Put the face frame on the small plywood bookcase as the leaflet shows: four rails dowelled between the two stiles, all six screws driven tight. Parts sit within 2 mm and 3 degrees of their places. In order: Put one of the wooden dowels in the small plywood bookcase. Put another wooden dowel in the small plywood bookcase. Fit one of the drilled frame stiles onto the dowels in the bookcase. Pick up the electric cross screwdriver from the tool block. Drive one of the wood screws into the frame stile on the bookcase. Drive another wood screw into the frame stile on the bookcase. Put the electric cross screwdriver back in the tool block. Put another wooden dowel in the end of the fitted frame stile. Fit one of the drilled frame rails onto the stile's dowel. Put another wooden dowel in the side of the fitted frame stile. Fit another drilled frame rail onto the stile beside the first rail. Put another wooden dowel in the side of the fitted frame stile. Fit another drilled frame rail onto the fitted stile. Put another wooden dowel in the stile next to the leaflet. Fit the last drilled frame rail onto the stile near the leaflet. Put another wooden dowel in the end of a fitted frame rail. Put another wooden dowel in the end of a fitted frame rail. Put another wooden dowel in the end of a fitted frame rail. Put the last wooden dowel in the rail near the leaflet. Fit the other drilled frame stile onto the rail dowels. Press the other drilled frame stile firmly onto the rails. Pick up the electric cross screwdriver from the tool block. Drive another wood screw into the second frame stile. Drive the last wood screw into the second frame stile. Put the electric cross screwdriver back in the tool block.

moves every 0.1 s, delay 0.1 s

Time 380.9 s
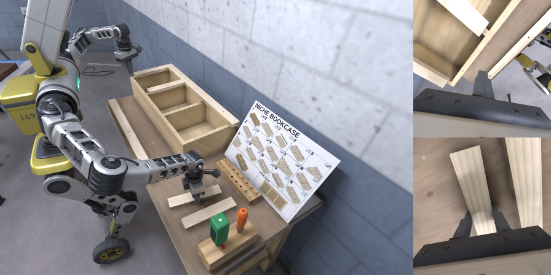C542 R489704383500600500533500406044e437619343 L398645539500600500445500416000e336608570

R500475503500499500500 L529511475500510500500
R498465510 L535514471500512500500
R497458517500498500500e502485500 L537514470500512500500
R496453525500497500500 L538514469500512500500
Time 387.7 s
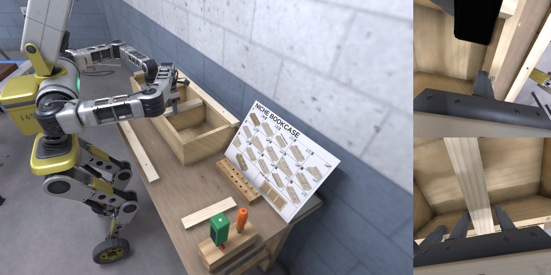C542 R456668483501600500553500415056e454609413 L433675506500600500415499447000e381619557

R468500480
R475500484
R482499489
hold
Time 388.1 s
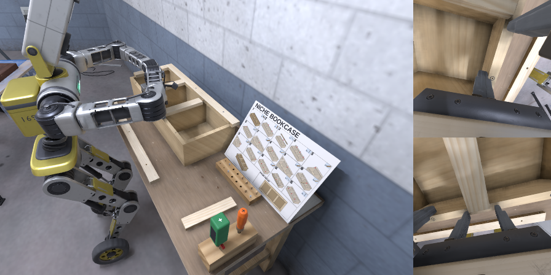C542 R444668476501600500553500415056e455608405 L433675506500600500415499447000e381620557

R498500499 L500500500
hold
hold
R499501500500500500460
R500501500500500500460
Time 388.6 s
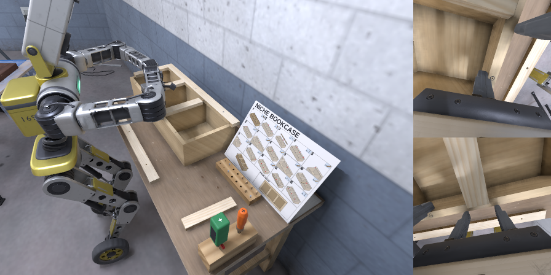C542 R442668475500600500553500415056e455608404 L433675507500600500415499447000e381620557

R500500500500500500460
R500500500500500500483
hold
hold
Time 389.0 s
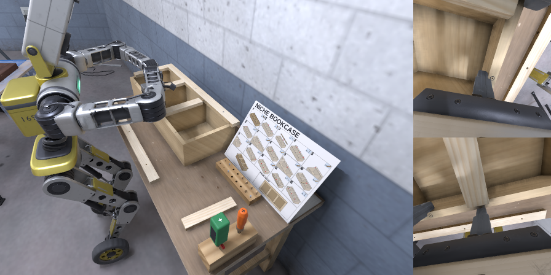C542 R442669475500600500553500415000e455608405 L433675506500600500415499447000e381620557

R501500500
R504500502 L499500500
R506500504 L498500499
R507500505 L497500498
R507499504 L496500498
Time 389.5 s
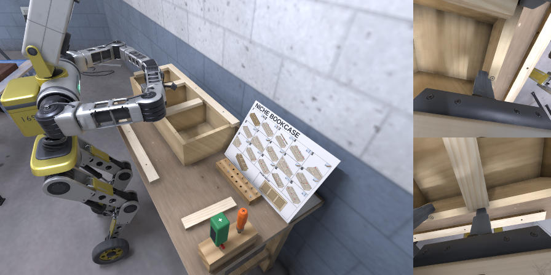C542 R444669476500600500553500415000e455608405 L433675506500600500415500447000e381620557

R505499503 L495500497
R508499505 L494500496
R510499506 L493500496
R510499505 L492500495
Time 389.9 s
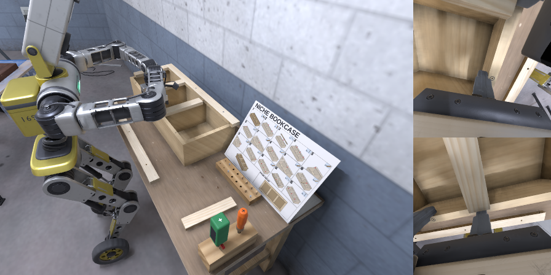C542 R445669477499600499554499416000e455608407 L433675506501600500415501447000e381620557

R511500506 L491500494
R512500507 L490500494
R513500507 L489500493
R514500508 L488500493
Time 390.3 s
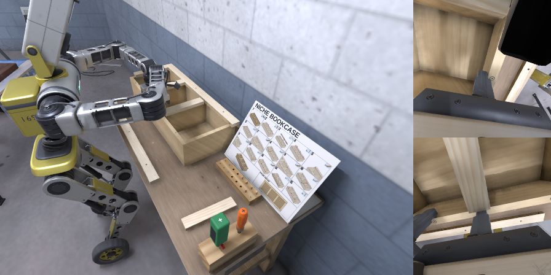C542 R446669478498600498554499416000e455609407 L433675507502600501415502447000e381620557

R514500508 L487500492
R516500509 L486500491
R517500510 L485500491
R518500510 L484500490
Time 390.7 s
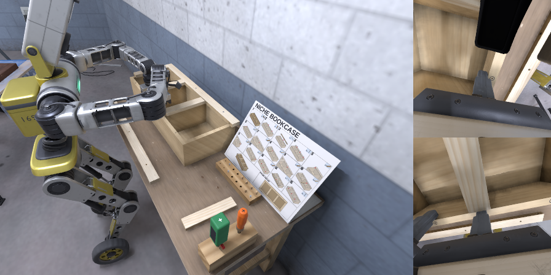C542 R447669478497600497554499416000e455609408 L433675507503600502416503446000e381620557

hold
hold
hold
R516500509
hold
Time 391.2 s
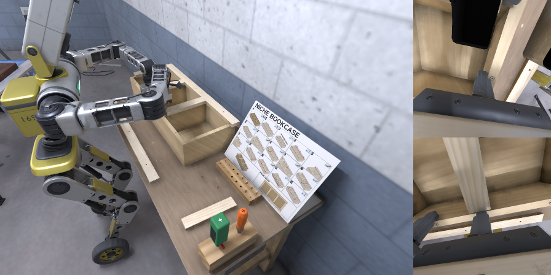C542 R448669479496600496554499416000e454609409 L433675507504600502416504446000e381620557

R517500509
hold
hold
R517500510
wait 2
R516500509 L485500491
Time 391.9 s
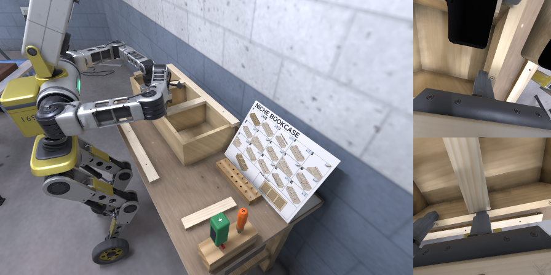C542 R448669479496600496554499416000e454609409 L433675507504600502416504446000e381620558

R514500508 L487500492
R510500506 L490500494
R506499504 L494499496
R501496501 L498496499
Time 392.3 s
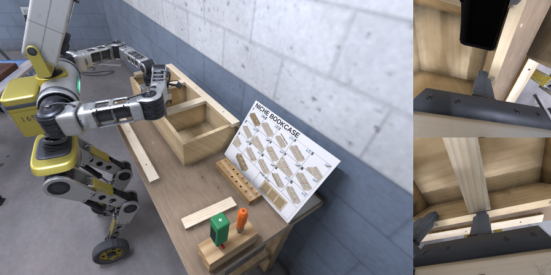C542 R448669479498600497554499416000e455609409 L433675507502600501415502447000e381620557

R497491499 L502491502
R493478496 L506478505
R495469493e499480493 L506469507
R506471488501501498500 L498465510500497500500
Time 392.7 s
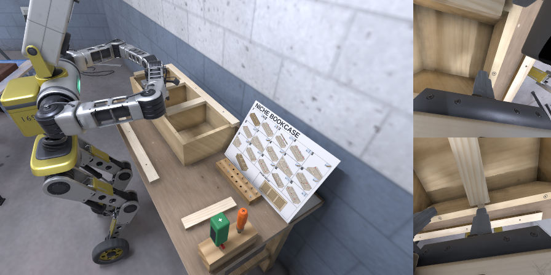C542 R446662478500600500553499415000e455607407 L434668508500600500415500447000e381618557

R517480483501501497500 L487466515500494500500
R528496476502501496500 L476473521500492500500
R536509471502502495500 L468482526500490501500e465489518
R539513468502502495500 L465486529500488501500
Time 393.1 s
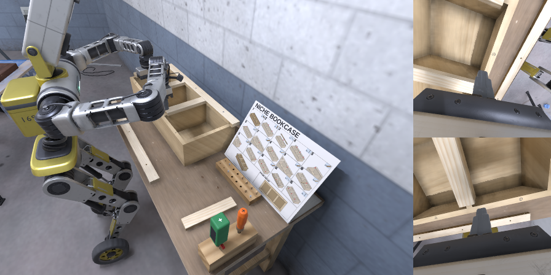C542 R455656469505600502552499414000e455602398 L427655515500600500420500440000e375612561

R539512467503502494500 L464487530500487500500
R540510467503502494500 L463487531501487500500
R540508467502502494500 L463487531501488501500
R541507467502502494500e494503469 L465488529500488501500
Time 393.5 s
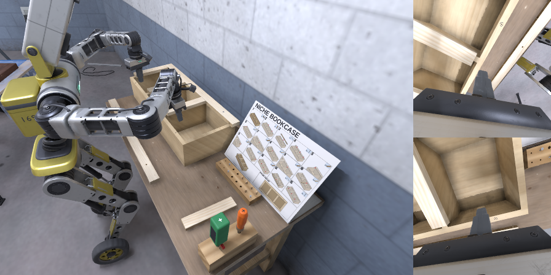C542 R473661455514599506549498413000e455606382 L411649529501600500433501425000e356610568

R540507467503502494500e493503471 L467489527500489501500
R540507467503502494500e493504475 L475491520500492501500
R541508467502502495500 L485494513500495501500
R541507467503502495500 L493497507
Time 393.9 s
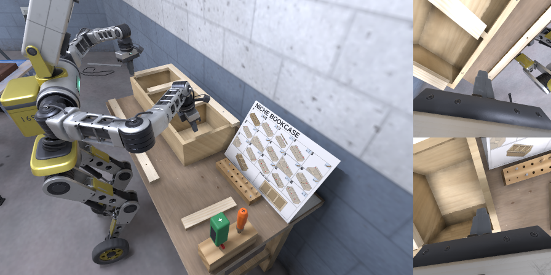C542 R491664440522597509546498411000e452607369 L398645539500600500445500417000e338610570

R540506467503502494500
R541506466503502494500
R541507467503502494500
R540512467503502494500
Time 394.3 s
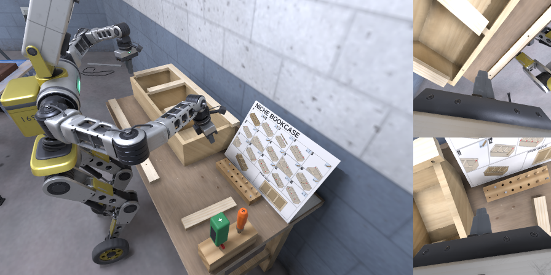C542 R511668424531594513543498410000e449612360 L397644540499600500445499416000e335610570

R540516468503502494500e497507494
R537522470503502494500
R534528472503502494500
R532530474503502494500
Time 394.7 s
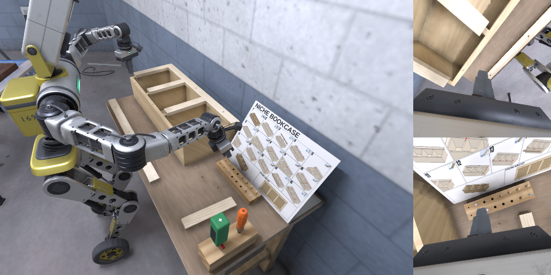C542 R526676412539591516541499409000e448615359 L397644540499600500445499416000e335609570

R529529477503502494500
R522522483503502496500
R514514490502501497500
R507507496
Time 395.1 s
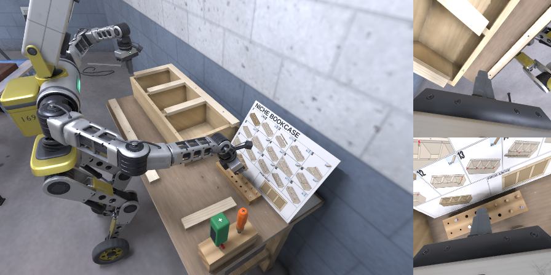C542 R537687402546587519538500408000e449623361 L397644540499600500445499416000e335609570

hold
hold
hold
R500500500500500500520
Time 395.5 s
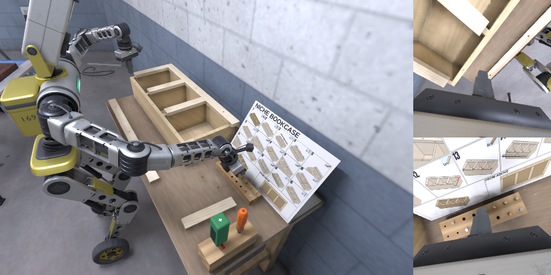C542 R538688402546587519538500408000e449623362 L397644540499600500445499416000e335609570

hold
hold
hold
R500502500
R500505500
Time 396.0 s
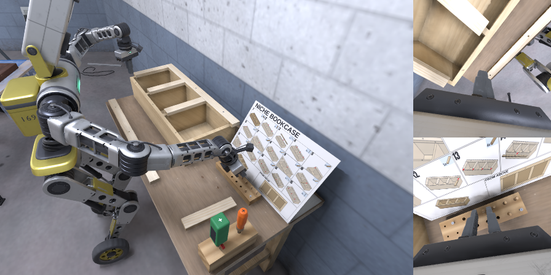C542 R538688402546587519538500408020e449623362 L397644540499600500445499416000e335609570

R500509500
R500512500
R500512500
R500511500
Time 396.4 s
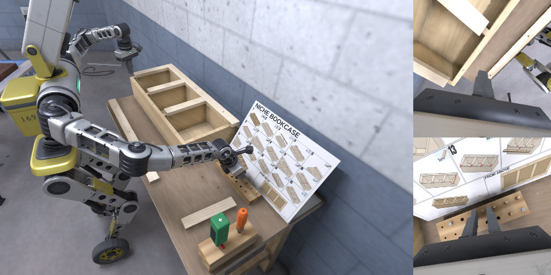C542 R538692402546587519538500408020e449626363 L397644540499600500445499416000e335609570

R500508500
R500506501
R500504501
hold
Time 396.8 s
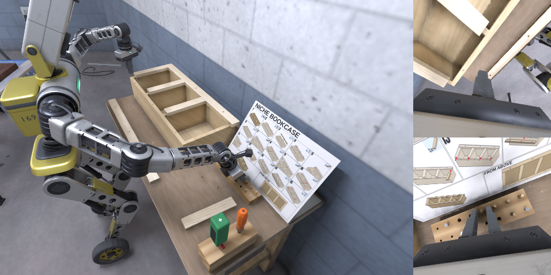C542 R538695402546587519538500408020e449627364 L397644540499600500445499416000e335609570

hold
hold
R500499499500500500480
hold
hold
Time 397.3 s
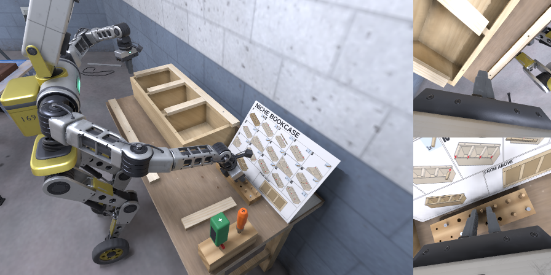C542 R538695402546587519538500408008e449627364 L397644540499600500445499416000e335609570

hold
R500498500
R500494500
R500486500
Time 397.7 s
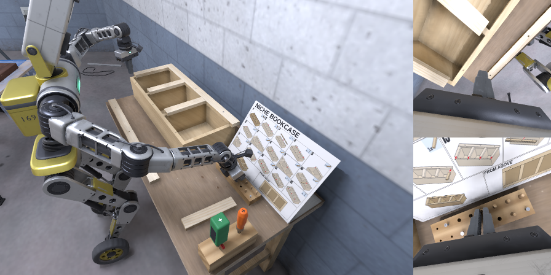C542 R538695402546587519538500408006e449627364 L397644540499600500445499416000e335609570

R500479501e501487496
R500475501499498500500
R499476503498495498500
R497481507495488496500
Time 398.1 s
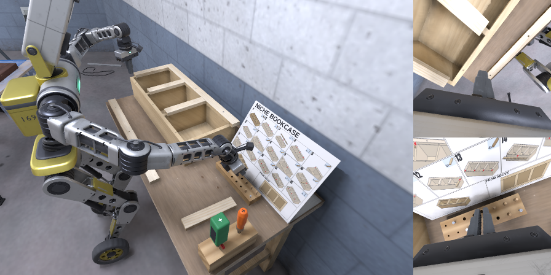C542 R538684403547586519541498409006e449621361 L397644540499600500445499416000e335610570

R494486512491480493500
R493490516488475490500
R492493518487472488500
R492494518487472488500
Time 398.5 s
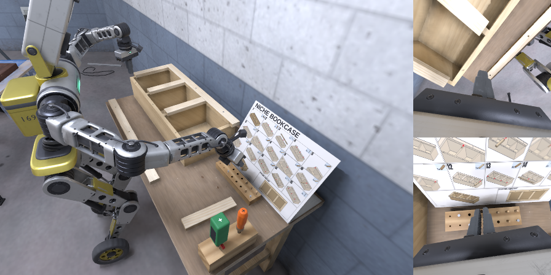C542 R535680408550584522565480427006e448620359 L397644540499600500445499416000e335610570

R492494517486472488500
R492493518485472487500e498494496
R492493518485473487500e500493498
R492493518484473487500
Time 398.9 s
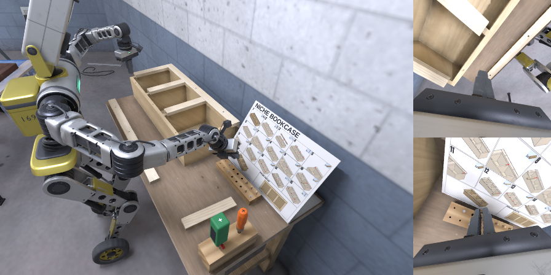C542 R532677416556579527582453467006e447618356 L397644540499600500445499416000e335609570

R492494518484473486500 L500500500
R492493518484474485500
R492493518483475485500
R492493518483475485500
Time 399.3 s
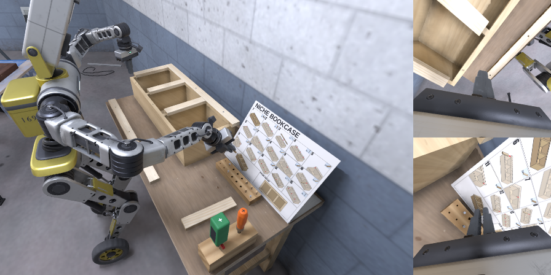C542 R528674424561573531574433513006e447617355 L397644540499600500445499416000e336610570

R492493518483475485500
R492494517482476484500
R492494518481477484500e502492503
R492493519481477484500
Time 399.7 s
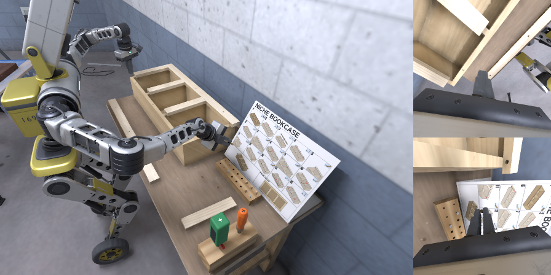C542 R524671431565567536544429555006e447615356 L397644540499600500445499416000e336610570

R492493518481478483500
R491494517481478483500
R491493518481479483500
R492492518480479482500
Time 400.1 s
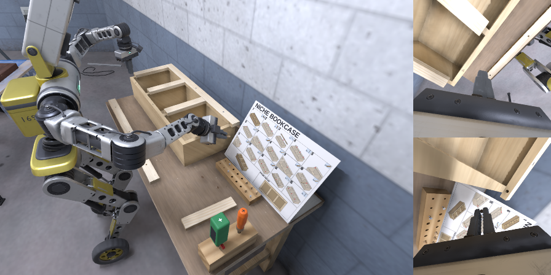C542 R520667440569560540497446584006e448612359 L397644540499600500445499416000e335610570

R492493517480480482500
R492493518480481482500
R492494518480481482500
R495497516482484484500
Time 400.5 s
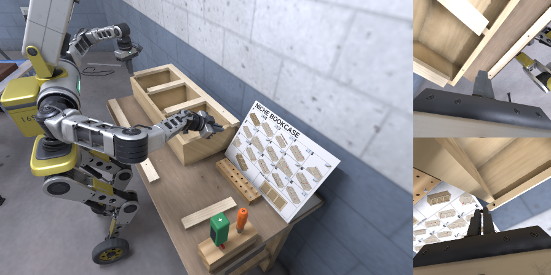C542 R517665447572554543464476590006e449610361 L397644540499600500445499416000e335610570

R499500515486488487500
R503503512491492492500
R507504508496497497500
R508503505499499499500
